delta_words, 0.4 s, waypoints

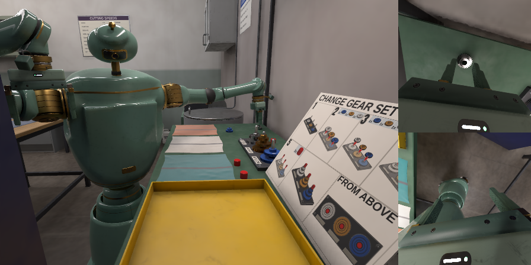R -401 102 556, 0 100 0, -81 0 -58, 110. L 353 274 1254, 10 100 1, 4 0 -100, 38. Base. Camera 322, 0 26 97, 100 1 0

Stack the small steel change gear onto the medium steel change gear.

R right 0 L down 24 near 2 tipaway 0 open 1 B500500500
